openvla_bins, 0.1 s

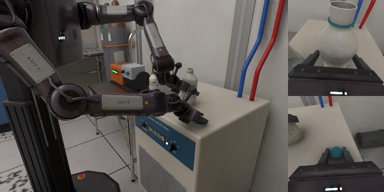R 254 102 782, 74 36 57, 49 30 -82, 41. L 244 -29 955, 72 30 62, 56 29 -78, 106. Camera 1184, -3 -93 -36

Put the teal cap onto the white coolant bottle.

129 128 128 129 129 127 3 128 128 128 128 128 128 153
